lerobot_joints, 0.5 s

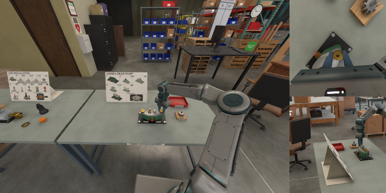R joints 37 54 76 98 -57 75 -89, 574 80 89, 2 -3 -100, -63 -78 1, 30. Torso joints 481. Camera 9 158 647, 80 8 -60, 10 -99 0
{"j1.pos": 37.1, "j2.pos": 54.2, "j3.pos": 76.1, "j4.pos": 97.9, "j5.pos": -56.9, "j6.pos": 75.0, "j7.pos": -89.2, "grip.pos": 28, "t1.pos": 481.4}

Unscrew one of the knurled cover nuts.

{"j1.pos": 37.3, "j2.pos": 57.1, "j3.pos": 78.8, "j4.pos": 97.5, "j5.pos": -59.7, "j6.pos": 77.3, "j7.pos": -105.1, "grip.pos": 20, "t1.pos": 480.5}
